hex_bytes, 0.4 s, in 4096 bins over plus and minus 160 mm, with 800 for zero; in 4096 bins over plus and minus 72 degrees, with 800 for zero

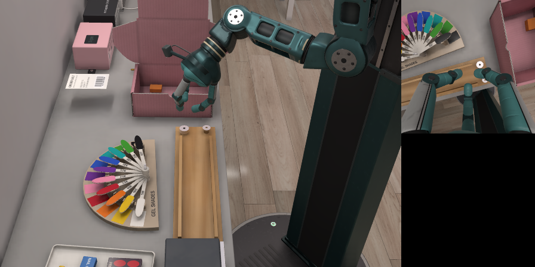R -14 757 1034, -30 95 6, 68 17 71, 28, tips 0 -22 153, 19 11 153, -19 11 153. Base. Camera 897, 2 64 77, 100 -3 0

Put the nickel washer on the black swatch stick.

6FDB7DB0A75B6B568ACED800800800800800800800800800800800800
